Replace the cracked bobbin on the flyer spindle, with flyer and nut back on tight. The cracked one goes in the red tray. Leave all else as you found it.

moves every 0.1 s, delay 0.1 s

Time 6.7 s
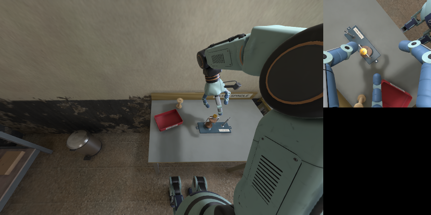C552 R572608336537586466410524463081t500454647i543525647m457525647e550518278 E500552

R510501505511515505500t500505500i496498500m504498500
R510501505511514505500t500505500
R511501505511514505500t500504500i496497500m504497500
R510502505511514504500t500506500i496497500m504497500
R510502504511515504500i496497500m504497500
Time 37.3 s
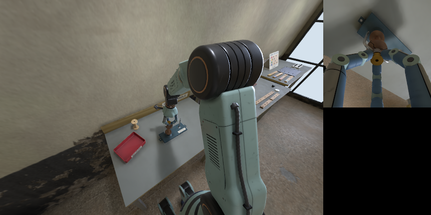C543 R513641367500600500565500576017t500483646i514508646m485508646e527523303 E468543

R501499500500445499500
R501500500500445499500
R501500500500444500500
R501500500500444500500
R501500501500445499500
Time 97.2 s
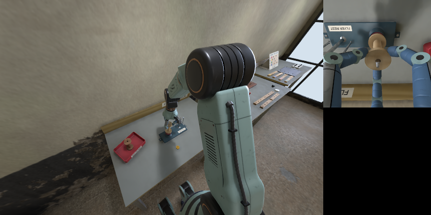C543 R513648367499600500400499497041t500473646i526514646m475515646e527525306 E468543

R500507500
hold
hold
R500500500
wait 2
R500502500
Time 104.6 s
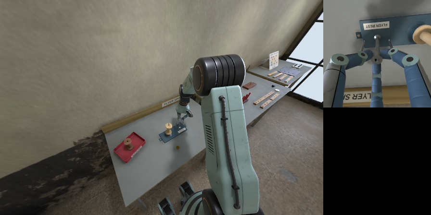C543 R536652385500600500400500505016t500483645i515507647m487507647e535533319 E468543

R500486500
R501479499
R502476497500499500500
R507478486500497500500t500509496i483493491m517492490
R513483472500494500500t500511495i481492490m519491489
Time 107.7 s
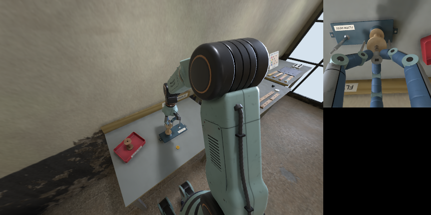C543 R512639367500600500400500502016t500483645i514506646m487506646e527522301 E468543

R500505500
R500506500
R500506500
R500505500
R500505500
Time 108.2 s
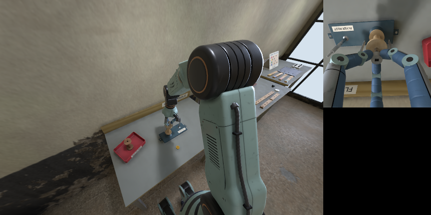C543 R512642367500600500400500502016t500483645i514506646m487506646e527523303 E468543

R500506500
R500506500
R500504500
R500502500
hold
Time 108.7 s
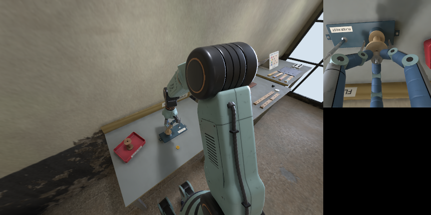C543 R512645367500600500400500502016t500483645i514506646m487506646e527524305 E468543

hold
R500501500t500509496i485495493m515493492
Rt500503499i495498498m504498498
Rt500499500i501501500m499501500
Rt500497500i503502500m497502500
Rt500495500i505503500m495503500
R500501500t500491500i507505499m492506499
Rt500490501i507506500m493505500
Rt500496501i504504500m496503500
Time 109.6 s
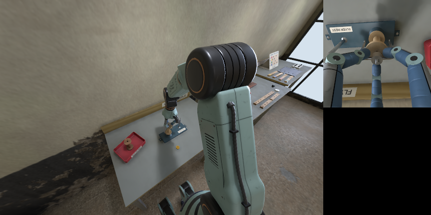C543 R512645367500600500400500502031t500476646i520510646m480511646e527524305 E468543

R500498500t500497500i504503500m496503500
R500490500t500499500i502502500m497502500
R501480499
R504471494502499500500
R508468487504499500500
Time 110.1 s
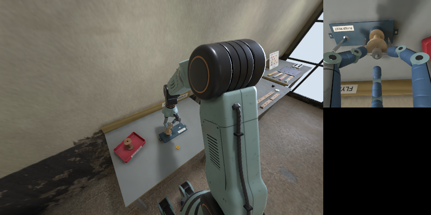C543 R513639367500600500400500502042t500471646i525514646m475514646e527522302 E468543

R517479473508497501500
R524495462511495502500
R526507459510495502500
R525516461508495501500
R519530471502494499500
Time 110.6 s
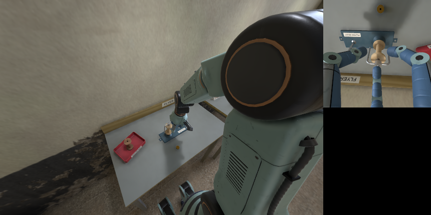C543 R523634350496599517400497495042t500471646i525515646m475514646e533512281 E468543

R513541481496494498500
R507547490492495497500
R504549494490495497500
R502547497491496498500
R502540499493498498500
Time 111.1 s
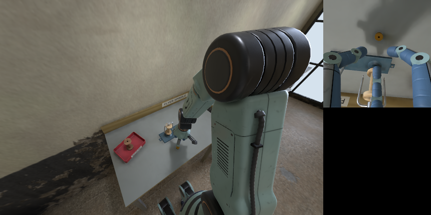C543 R528658341498600506401499485042t500471646i525515646m475514646e532517294 E468543

R501530499495499499500
R500518500
R500509500
R500502500500500499500
hold
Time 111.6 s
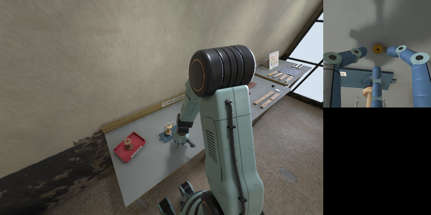C543 R529669341500600500401500483042t500471646i525515646m475514646e529526309 E468543

hold
R499506500m501500500
R498513500t500504499i495497498m506497498
R498517500t500502500i499499500m502499500
R499517500t500505499i494496498m506496498
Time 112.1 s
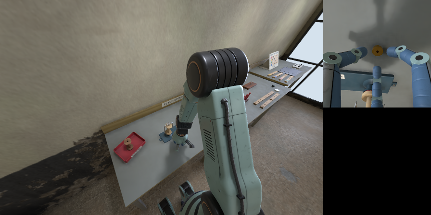C543 R528673341500600500401500483038t500473646i523514646m477513646e529528311 E468543

R500515500t500499501i502501501m499501501
R500511500t500504499i494497498m506497498
R500506500t500498501i502501501m497502501
Ri502501501
hold
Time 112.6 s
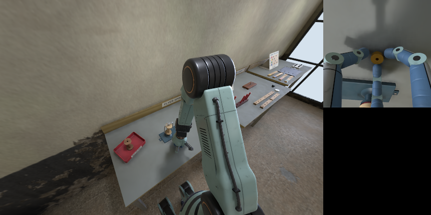C543 R528679341500600500401500483032t500475646i520512645m480512645e527533317 E468543

R500500500
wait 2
Rt500505500i496498500m503498500
hold
Rt500505500m504498500
Rt500505500i496498500m504498500
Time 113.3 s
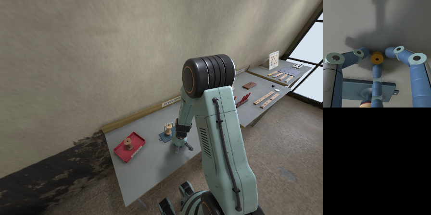C543 R528679341500600500401500483033t500476647i521512646m478512646e527533317 E468543

Rt500505500i496498500
Rt500505500i496498500m504498500
Rt500505500i496497500m504498500
Rt500505500i496497500m504498500
Rt500501500i499499500m500499500
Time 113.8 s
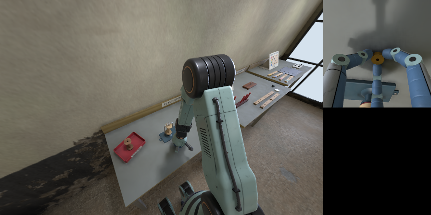C543 R528679341500600500401500483022t500483647i516510647m483510646e527533317 E468543

Rt500506497i493496496m506496497
R500500500t500510494i487492492m513492493
Rt500514493i484490490m517491491
Rm516491491
Rt500512494
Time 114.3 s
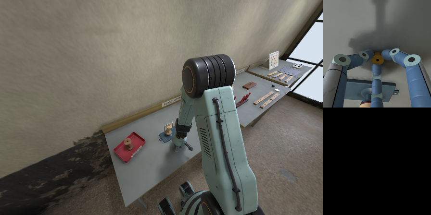C543 R528679341500600500401500483018t500485646i514509646m484509646e527533317 E468543

hold
hold
R500490500
R500479500
R500469500501496500500
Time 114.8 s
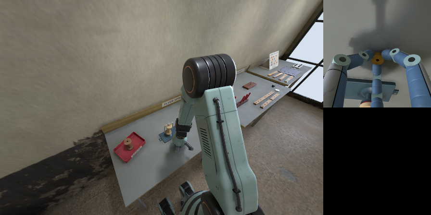C543 R528677341500600500401500483018t500485646i514509646m484509646e528531315 E468543

R500461500503491500500
R499461501505487500500
R499466501506485499500
R499468502506483499500
R498468502506483499500
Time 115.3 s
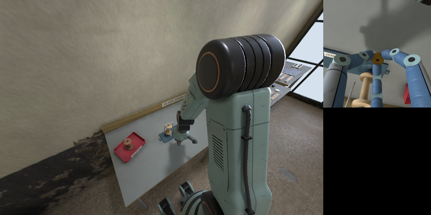C543 R528658342500600507406503466018t500485646i514509646m484509646e531519297 E468543

R499468501506484499500
R499468502506483499500
R498471504505483499500
R496474506504483499500
R495478508502483498500
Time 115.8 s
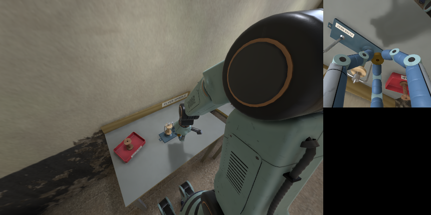C543 R527641343498598518422509438018t500485646i514509646m484509646e534511279 E468543

R494482511501482498500i486490492m516493491
R492486513499482498500
R491490515498483498500
R490494517497483498500
R490497517497483497500
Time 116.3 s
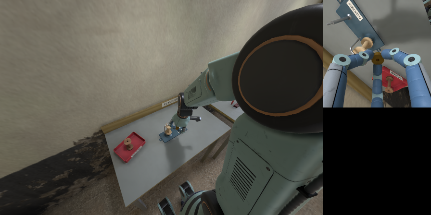C543 R523632350495598517447512416018t500485646i515509646m485510646e535511276 E468543

R489499519496483497500
R488500520495483497500m514491492
R488501520495483497500
R488501520496484497500
R487504520496484497500
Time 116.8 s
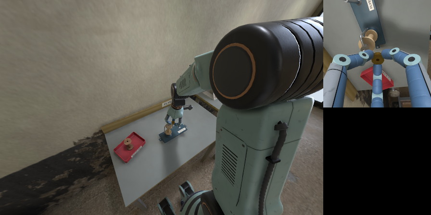C543 R517631360496600507477506403018t500484646i515508646m485509645e532515288 E468543

R488507518496485497500
R492512512497489498500
R497514505499495500500
R499509501
R500502500500500500500i484492491
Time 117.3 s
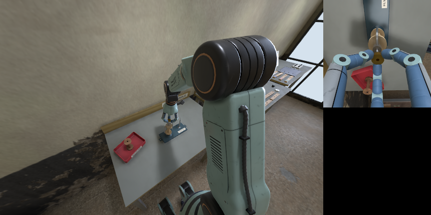C543 R513636367499600500499500400018t500484646i515508646m485509645e528521300 E468543

hold
hold
hold
R500502501
R500505501
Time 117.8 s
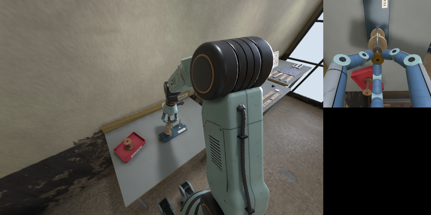C543 R513637367499600500499500400018t500484646i515509646m485509646e528521300 E468543

R500506501
R500506500
R500505500
R500505500
R500505500
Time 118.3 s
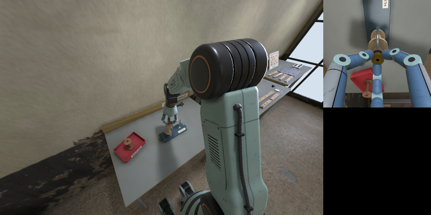C543 R513640368499600500499500400018t500484646i515509646m485509646e528522302 E468543

R500504500
Ri485490491
R500500500
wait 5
R500500500500514500500
R500500500500529500500t500513493i484490491m516491491
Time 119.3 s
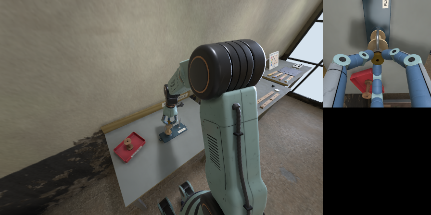C543 R513641368499600500499500400018t500485646i515509646m484509646e527522302 E468543

R500500500499541500500
R500500500499550500500
R500501500500553500500
R499500500500554501500
R499500500500555501500
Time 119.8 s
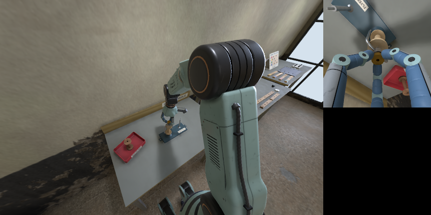C543 R513641367500600500428500430018t500485646i515509646m485509646e527522302 E468543

R499501500499556500500
R499500500499556500500
R499500500500555501500
R500501500500554501500
R500501500499555501500
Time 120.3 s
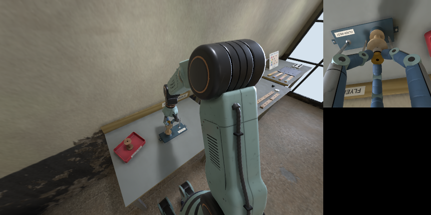C543 R513641367500600500403500526018t500484646i515508646m485509645e527522302 E468543

R499500501499555500500
R499500501500555500500
R500501501500554500500
R500501501500555501500
R500500501500556501500
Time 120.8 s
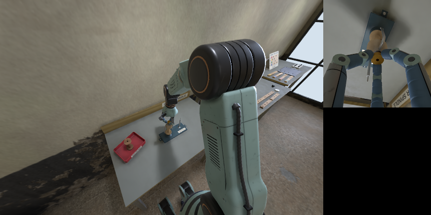C543 R513641367500600500472500596018t500484646i515508646m485509645e527522303 E468543

R500500501500555500500
R500501501500555500500
R500501501500554501500
R501500501500554501500
R501501501499555500500i483492491m514491492
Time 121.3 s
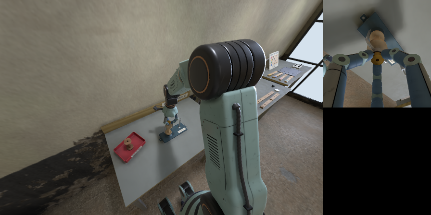C543 R513641367500600500569500573018t500484646i515508646m485509645e527522302 E468543

R500501501499555500500
R501501500500555500500
R501501500500555500500
R501501500500555500500
R501501500499554500500
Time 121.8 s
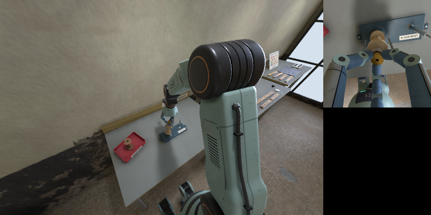C543 R513641367500600500597500477018t500484646i514509646m484508645e527522302 E468543

R500501500499554501500
R500501500500546500500
R500500499500535500500
R500501499500520500500
R500501500500507500500
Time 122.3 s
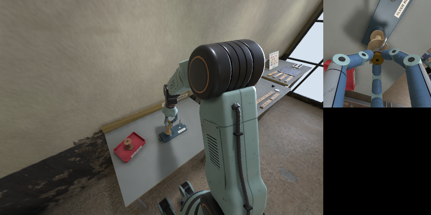C543 R513641367500600500544500410018t500484646i514509646m484508645e527522302 E468543

hold
Ri484490491m516492492
Rt500510495i488492493m512494494
Rt500504498i496497498m504498498
Rt500499500i501501500m499500500
Rt500497500i502502500m497501500
Rt500496500i503502500m497502500
hold
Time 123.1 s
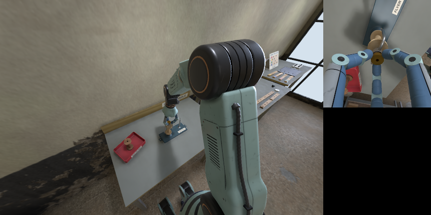C543 R513641367500600500539500408022t500482646i516510646m483509646e527522302 E468543

Rm499501500
Rt500498500i502501500
R500500500500498500500m500501500
R500500500500486500500m500501501
R500500500500472500500m499501501
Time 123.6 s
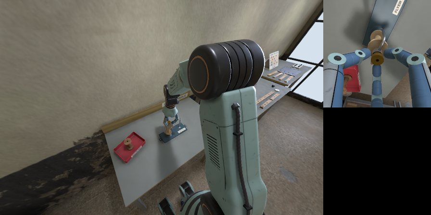C543 R513641367500600500542500409028t500478646i519512646m481511646e527522303 E468543

R500500500500459500500
R500500500500449500500t500499500
R500500500501445500500
R500500500501445500500
R500500500501446499500
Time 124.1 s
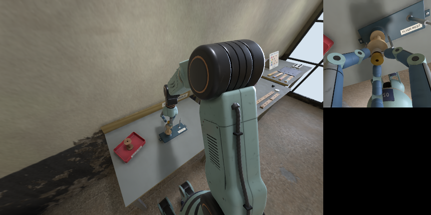C543 R513641367499600500597501474030t500477646i519512646m480511647e527522303 E468543

R500500500500446499500
R500500500500445500500
R501500500500444500500
R501500500501445500500
R500500500501444500500
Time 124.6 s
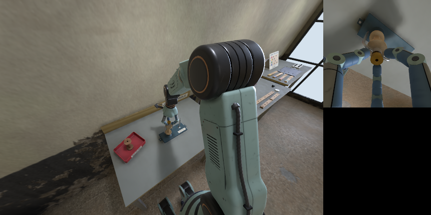C543 R513641367500600500572500569030t500477646i519512646m480511647e527522303 E468543

R500500500500445499500
R500500500500444499500
R500500500500444500500
R500500500500445500500
R500500500501445500500
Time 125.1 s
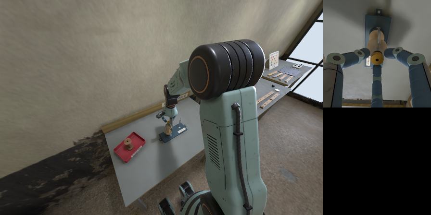C543 R513641367500600500476500597030t500477646i519512646m480511647e527522303 E468543

R499500500501445500500
R500500500500444499500
R500500500500444499500
R500500500501446500500
R500500500501446500500
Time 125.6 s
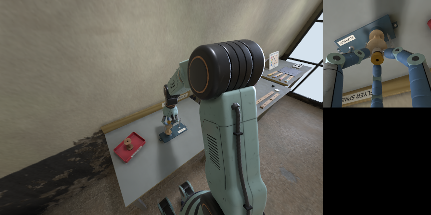C543 R513641367500600500404500529030t500477646i519512646m480511647e527522303 E468543

R500500500500445499500
R500500500500445499500
R500500500501445500500
R500500500501444500500
R500500500500445499500
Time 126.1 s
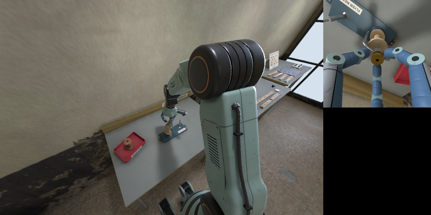C543 R513641367499600500427500432030t500477646i519512646m480511647e527522303 E468543

R500500500500447499500t500504500i497498500m504498500
R500500500501454500500
R500500500501464500500m504498500
R500500500500480500500t500504500i497498500m504497500
Rt500504501i497498501m505497500
